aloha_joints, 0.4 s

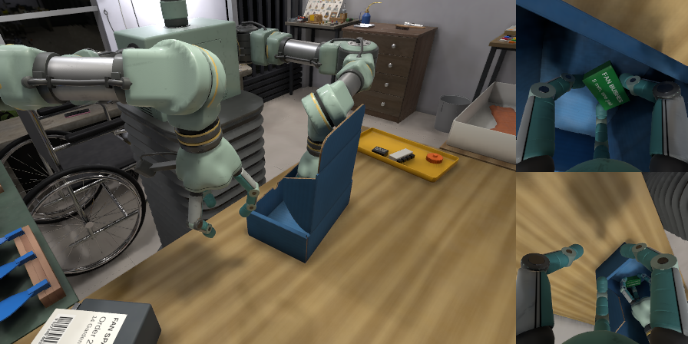R joints 117 48 -112 102 -96 98 89, 475 -247 145, -6 13 -99, -34 93 14, 58, tips 0 -37 146, 32 18 147, -32 19 146. L joints 89 12 -94 89 -124 104 108, 499 -1 20, 0 0 -100, 45 89 0, 50, tips 0 35 146, 27 -16 146, -27 -17 146. Torso joints 262. Base. Camera 806 -463 485, -61 56 -56, 70 71 -5
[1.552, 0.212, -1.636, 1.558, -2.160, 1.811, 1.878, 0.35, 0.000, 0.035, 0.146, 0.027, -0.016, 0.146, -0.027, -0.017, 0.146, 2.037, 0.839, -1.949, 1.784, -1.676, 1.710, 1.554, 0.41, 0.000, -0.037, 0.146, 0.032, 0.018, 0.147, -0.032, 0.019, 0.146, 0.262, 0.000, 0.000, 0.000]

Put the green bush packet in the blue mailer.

[1.552, 0.218, -1.636, 1.564, -2.161, 1.810, 1.879, 0.24, 0.000, 0.023, 0.143, 0.017, -0.009, 0.142, -0.017, -0.008, 0.142, 2.037, 0.839, -1.948, 1.784, -1.676, 1.710, 1.554, 0.41, 0.000, -0.037, 0.146, 0.032, 0.018, 0.147, -0.032, 0.019, 0.146, 0.262, 0.000, 0.000, 0.000]
